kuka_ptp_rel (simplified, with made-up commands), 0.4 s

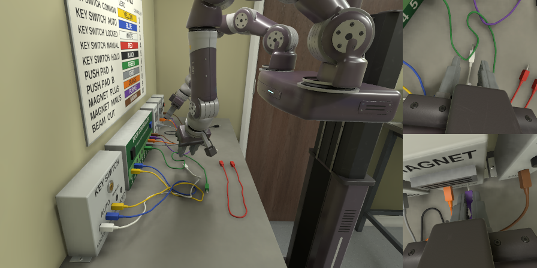R joints 38 65 18 80 -62 -24 28, 517 -446 62, 57 1 -82, -1 -100 -2, 11. L joints -10 43 41 99 -53 -36 -4, 394 25 84, 22 -51 -83, -91 -41 1, 31. Torso joints 883. Base. Camera 364 727 419, -2 -93 -36, -100 1 4

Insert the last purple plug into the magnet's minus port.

R: PTP_REL {A1 -0.60, A2 1.19, A3 -1.44, A4 -0.87, A5 -1.66, A6 0.71, A7 2.43}
R: GRIP(0.0)
L: PTP_REL {A1 -0.01, A2 0.18, A3 -0.20, A4 -0.14, A5 -0.21, A6 0.13, A7 0.28}
